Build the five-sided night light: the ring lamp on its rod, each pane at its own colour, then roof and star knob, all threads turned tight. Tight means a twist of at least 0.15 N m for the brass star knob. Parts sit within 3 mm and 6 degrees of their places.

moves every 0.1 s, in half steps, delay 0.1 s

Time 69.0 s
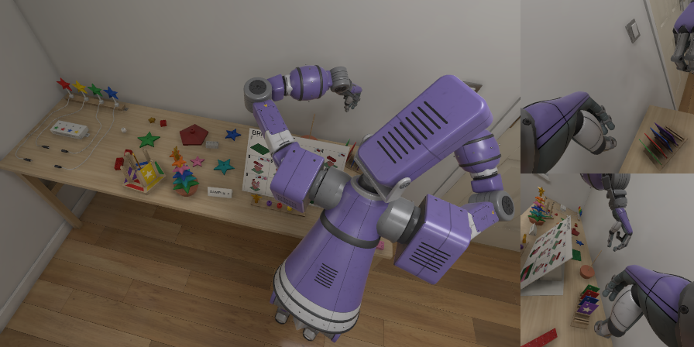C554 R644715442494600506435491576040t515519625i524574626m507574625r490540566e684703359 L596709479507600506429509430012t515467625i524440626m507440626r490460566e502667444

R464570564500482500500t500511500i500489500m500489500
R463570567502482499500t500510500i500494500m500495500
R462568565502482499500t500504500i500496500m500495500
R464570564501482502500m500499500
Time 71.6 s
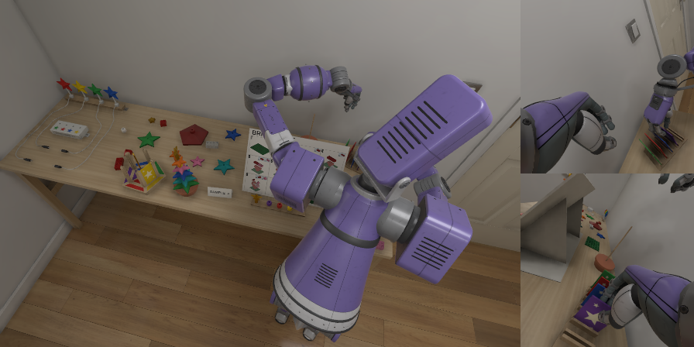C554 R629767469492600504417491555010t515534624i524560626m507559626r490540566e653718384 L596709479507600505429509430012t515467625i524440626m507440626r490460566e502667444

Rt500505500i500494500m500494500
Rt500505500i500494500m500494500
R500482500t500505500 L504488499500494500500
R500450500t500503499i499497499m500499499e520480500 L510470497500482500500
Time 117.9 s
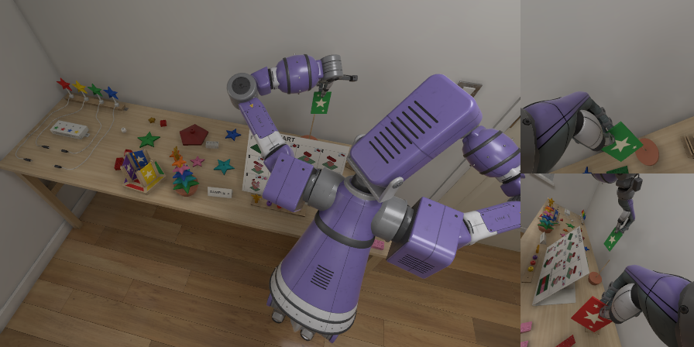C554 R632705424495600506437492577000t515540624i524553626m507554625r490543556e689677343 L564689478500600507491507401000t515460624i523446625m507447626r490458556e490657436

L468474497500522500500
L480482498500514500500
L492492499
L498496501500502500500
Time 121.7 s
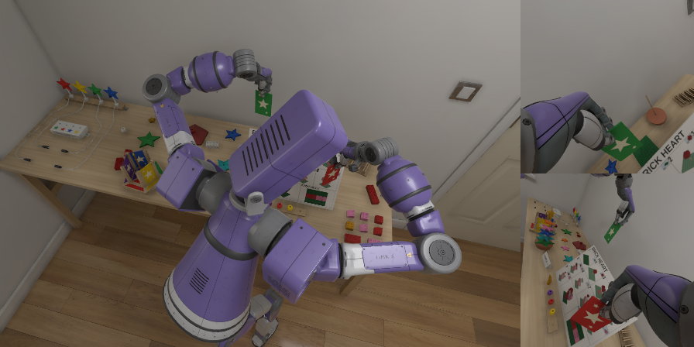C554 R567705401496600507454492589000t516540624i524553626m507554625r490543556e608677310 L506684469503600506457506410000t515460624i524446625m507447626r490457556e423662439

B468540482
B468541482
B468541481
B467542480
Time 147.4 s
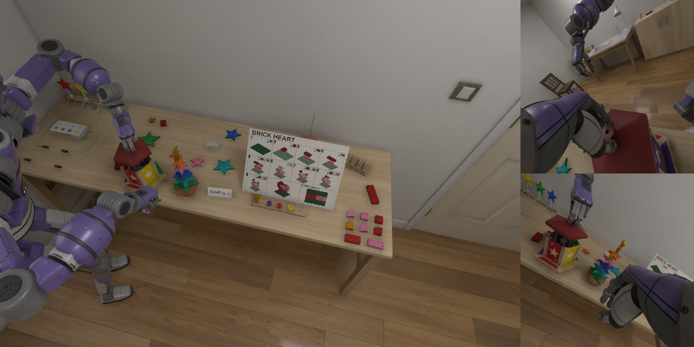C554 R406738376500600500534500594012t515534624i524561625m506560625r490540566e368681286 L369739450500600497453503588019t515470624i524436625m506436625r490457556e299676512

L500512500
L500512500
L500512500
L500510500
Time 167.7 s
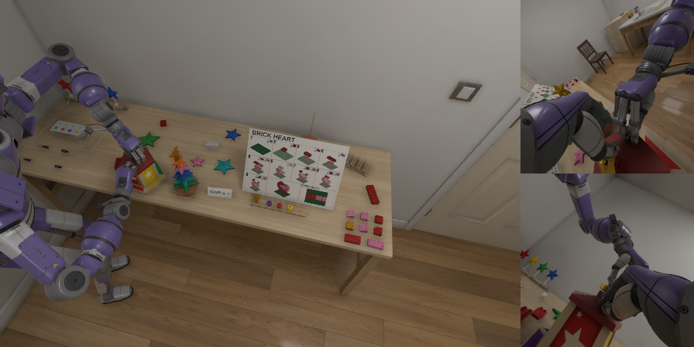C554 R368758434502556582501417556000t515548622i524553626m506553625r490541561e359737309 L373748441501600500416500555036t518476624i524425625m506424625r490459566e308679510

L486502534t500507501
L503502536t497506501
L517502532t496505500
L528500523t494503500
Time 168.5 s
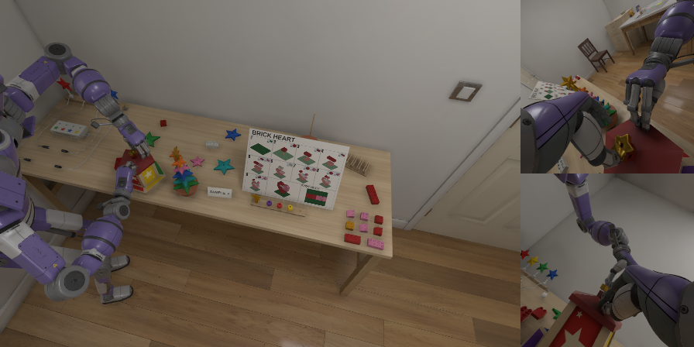C554 R368758434502557582501418557000t515548622i524553626m506553625r490541561e359737309 L377748448500600500416500555049t512488624i524425625m506424625r490459566e304679511

L502500463t503492500
L486500465t507493500
L470502475t509496500e498496501
L463502488t508500501e485498504
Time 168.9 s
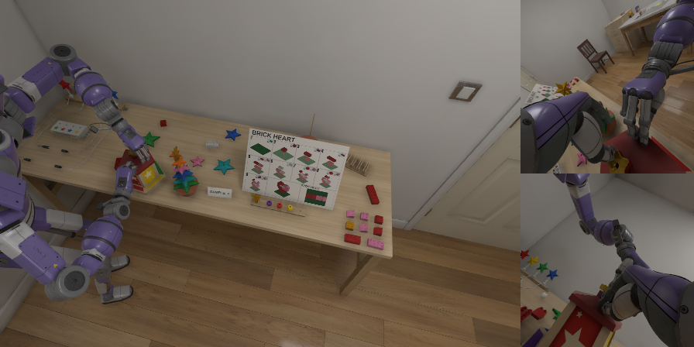C554 R368758434502556582501417556000t515548622i524553626m506553625r490541561e359737309 L377748441501600501416500555037t510477623i524425625m506424625r490459566e310680510

L465502507t506504501
L473502521t504506501
L483504531t501507501
R500514503 L500502536t498507501
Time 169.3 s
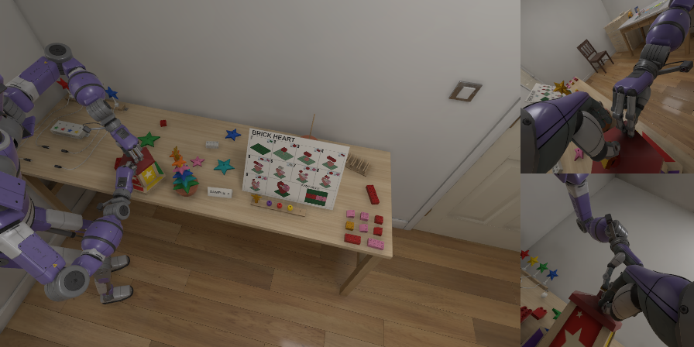C554 R368758434502556582501417556000t515548622i524553626m506553626r490541561e359737309 L371748443501600500416500555037t520477624i524425625m506424625r490459566e304680511

L516500533t496506501
L528500526t495505501
Rm500494498 L537500512t494501500
L539500495t494498500
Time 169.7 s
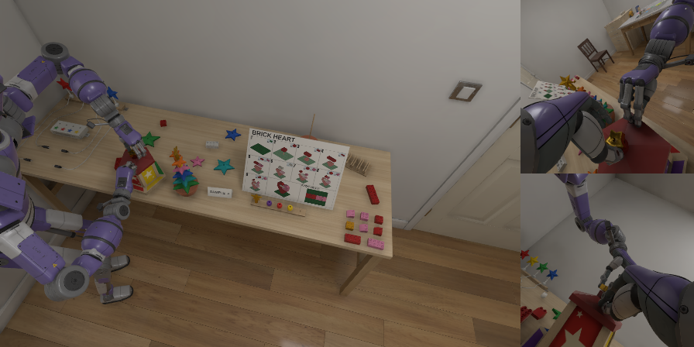C554 R368758434502556583501417556000t515548622i524553626m506553626r490541561e359737309 L373748449500600500416500555048t518488625i524425625m506424625r490459566e301679512

L531500478t495494499
L521500468t499492499
L504500464t503491499
L489500463t506492500
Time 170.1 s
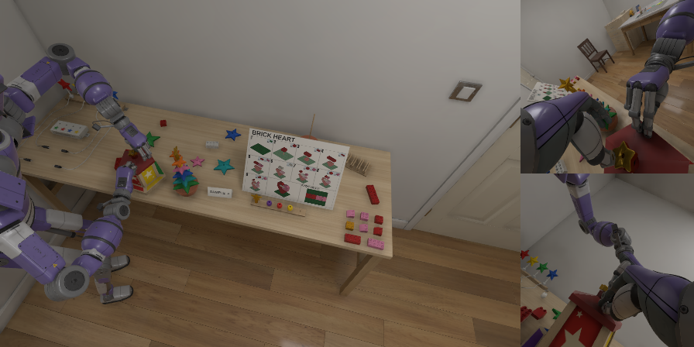C554 R368758434502556583501417556000t515548622i524553626m507553626r490541561e359737309 L379748444501600501416500555043t507482624i524425625m506424625r490459566e309679510

L473500473t509496500e502500499
L465502487t508500501e487496505
L465502504t507503501e473500508
L471502518t504505501
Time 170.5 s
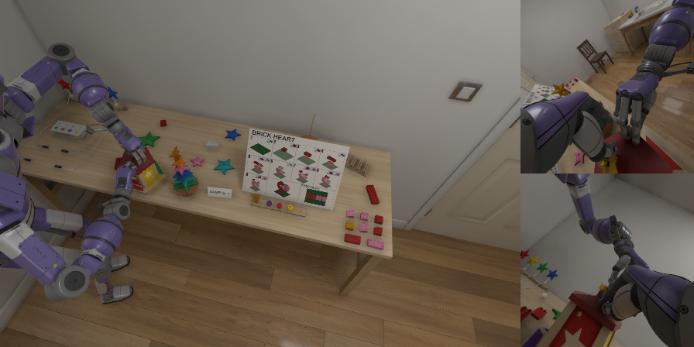C554 R368758434502556583501417556000t515548622i524553626m507554626r490541561e359738309 L373748441500600501416500555036t517475624i524425625m506424625r490459566e307680511

R501512504 L483500531t501506501
L496504536t499507501
L514500535t497507501
L528500526t495505500
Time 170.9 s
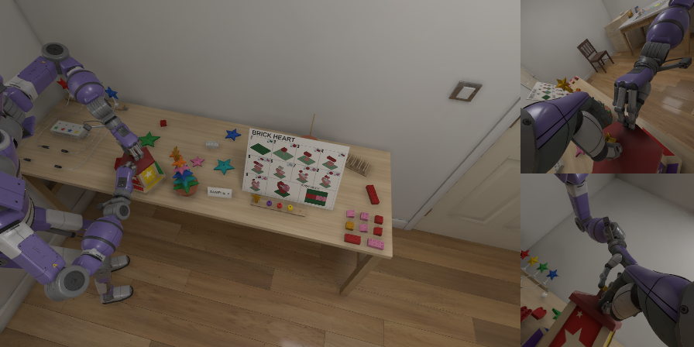C554 R368758434502556583501417556000t515548622i524553626m507554626r490541561e359737309 L371748447500600500416500555043t521483625i524425625m506424625r490459566e301679512

L535500513t494502500
L539500498t494498499
L534500481t495494499
L522500470t498491499
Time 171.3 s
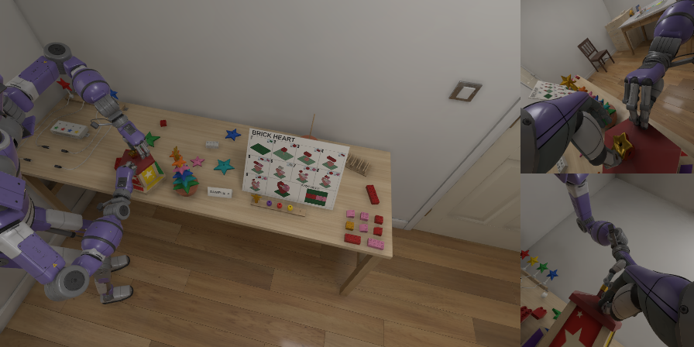C554 R368758434502556583501417556000t515548622i524553626m507553626r490541561e359737309 L378749448500600501416500555050t511490624i524425625m506424625r490459566e306679511

L507500464t502490500
L492500463t506491500
L475500468t509494500
L466502483t509499501e491500502
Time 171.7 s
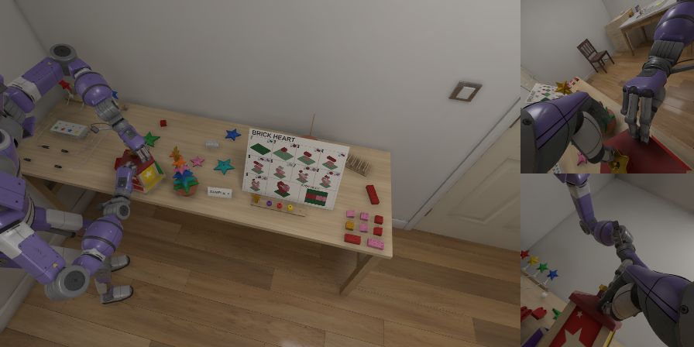C554 R368758434502556583501417556000t515548622i524553626m507554626r490541561e359737309 L378748442501600501416500555038t510477623i524425625m506424625r490459566e310680510

L464502503t507502501
L471500518t504505501
L482502529t501507501
L494502535t499507501
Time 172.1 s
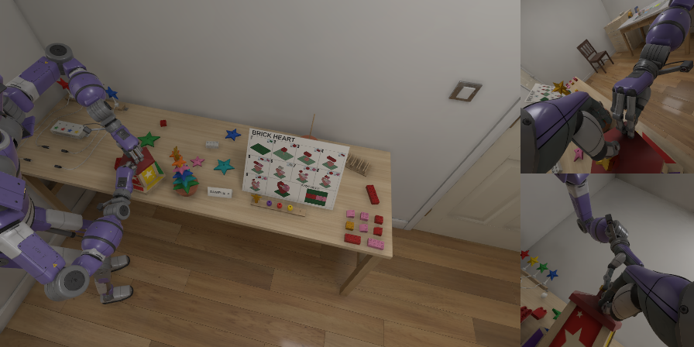C554 R368758434502556583501417556000t515548622i524553626m507554626r490541561e359737309 L371748443501600500416500555036t519476624i524425625m506424625r490459566e305680511

L511502534t497507501
L518500529t495505500
L506500521t494502500
L489500509t494499499
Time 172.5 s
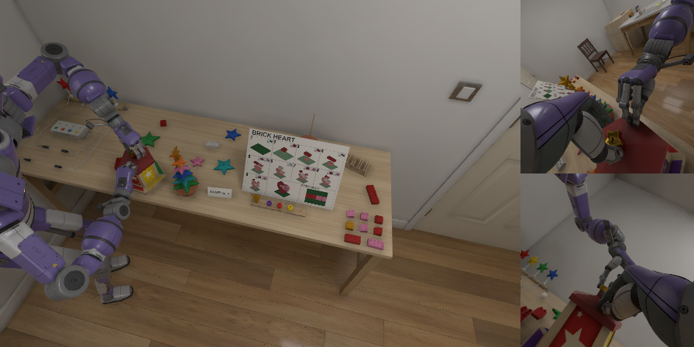C554 R368758434502556583501417556000t515548622i524553626m507554626r490541561e359737309 L372749449500600500416500555046t517485625i524425625m506424625r490459566e300680512

L482502499t496498500
L484502495500506500500t499497500
L492500496501522502500t501498500
L499500498500530500500t501498500
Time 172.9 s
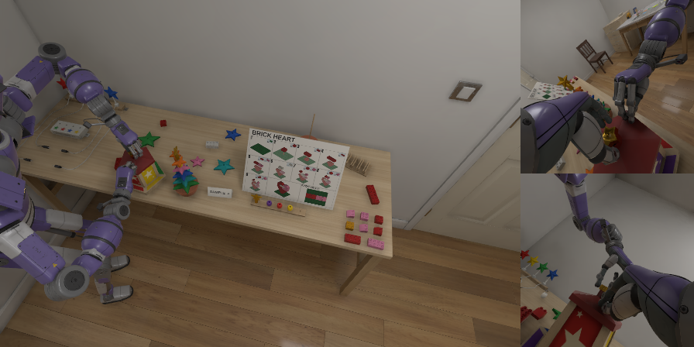C554 R368758434502556583501417556000t515548622i524553626m507554626r490541561e359737309 L368749449500600501420500560043t514483625i524425625m506424625r490459566e298680513

L503500500500520500500
L501500502
hold
L501500502498500501500
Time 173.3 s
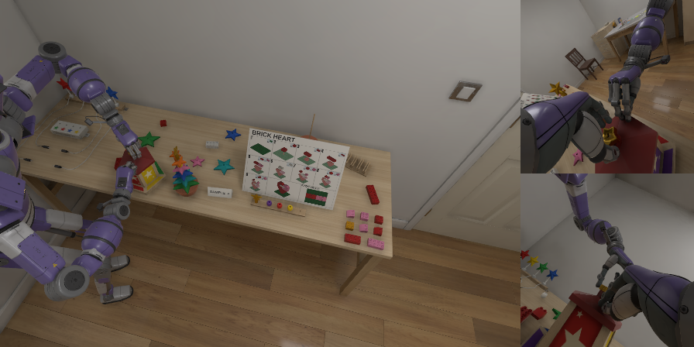C554 R368758434502556583501417556000t515548622i524553626m507554626r490541561e359737309 L369749449501600501426500567042t515482625i524425625m506424625r490459566e298679513

hold
hold
Lt500496500i500503500m500504500
Lt500490500i500509500m500510500
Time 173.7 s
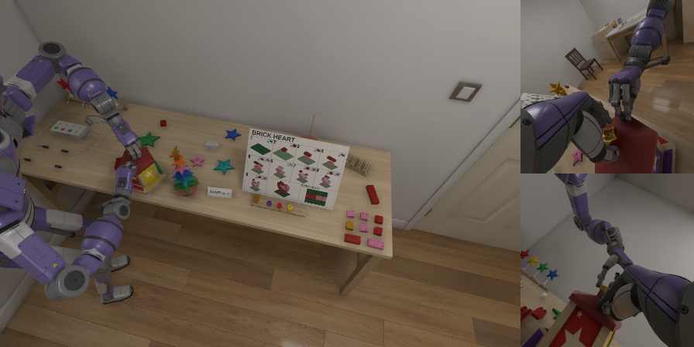C554 R368758434502556583501417556000t515548622i524553626m507554626r490541561e359737309 L369749449500600500426500567041t515481625i524425625m506425625r490459566e298679513

Lt500488500i500511500m500512500
Lt500488500i500511500m500512500
Lt501494498i499500499m500503498
Lt501484495i499502499m500507496r500500497
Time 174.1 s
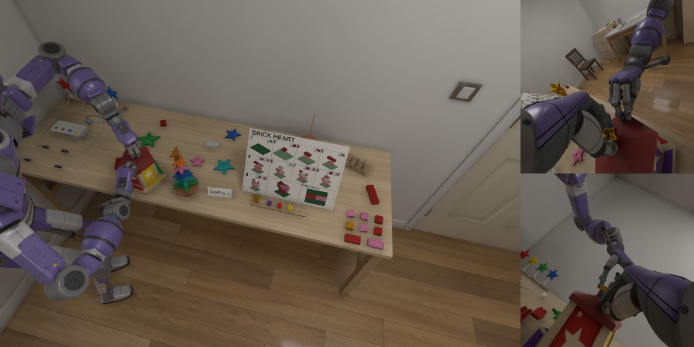C554 R368758434502556583501417556000t515548622i524553626m507554626r490541561e359737309 L369749449500600500426500567023t515474625i524437625m506434626r490459566e298679513

Lt503474490i499506497m500510494
Lt503474490i499509497m500511495r500500497
L502500499500508500500t503473490i499510497m500513495r500500497
L502500499500528500500r500500497
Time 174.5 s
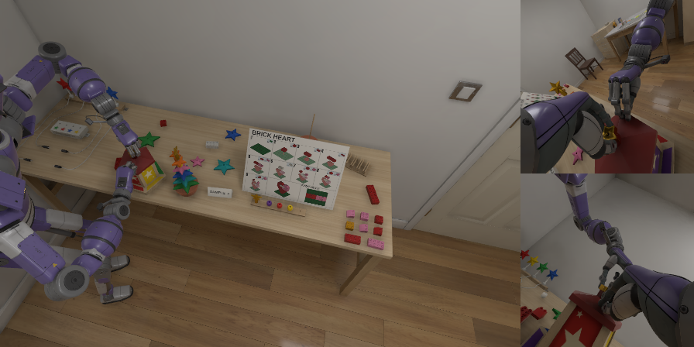C554 R368758434502556583501417556000t515548622i524553626m507553626r490541561e359737309 L368749449500600500426500567019t515470624i523437624m506434624r490459563e298679513

L502500499500546500500r500500497e518494496
L502500499500554500500r500500497
L502500499500554500500
L502500499500556500500r500499497
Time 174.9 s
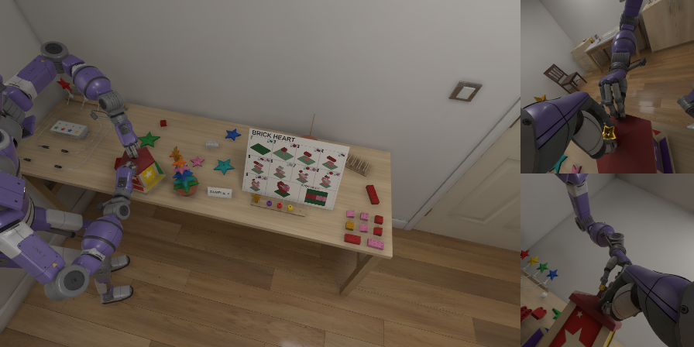C554 R368758434502556583501417556000t515548622i524553626m507554626r490541561e359737309 L368749449500600501450499587019t515470624i524438624m506435624r490459559e301679512

L503500498498556501500
L503500498498556501500e540506489
L502500496500556500500r500499499
L502500496500556500500
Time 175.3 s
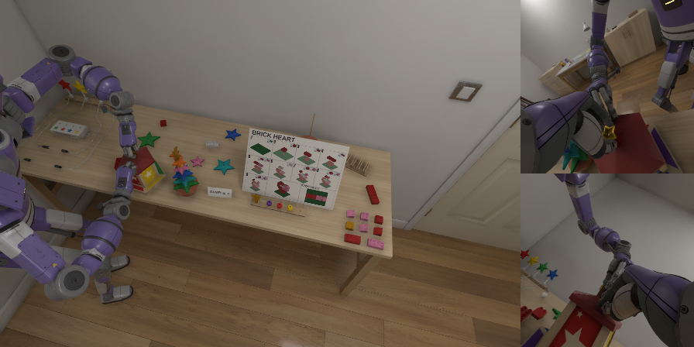C554 R368758434502556583501417556000t515548622i524553626m507554626r490541561e359737309 L369749449500600501493499600019t515471624i524438624m506435624r490458557e310681510

L503500498500556500500
L503500498498558501500e550502479
L500500497500556500500
L500500497500556500500
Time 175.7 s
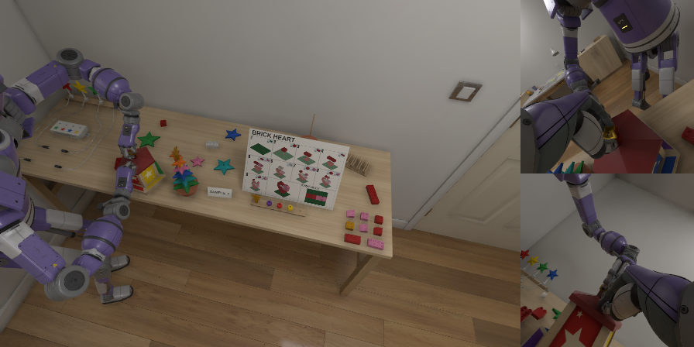C554 R368758434502556583501417556000t515548622i524553626m507554626r490541561e359737309 L369749449500600500532499595019t516471624i524438624m506436624r490458556e319682506

L502500496500556500500
L502500496501558502500e551498471
L500500497501556502500
L502500499500556500500t498474490m500510496r500499500
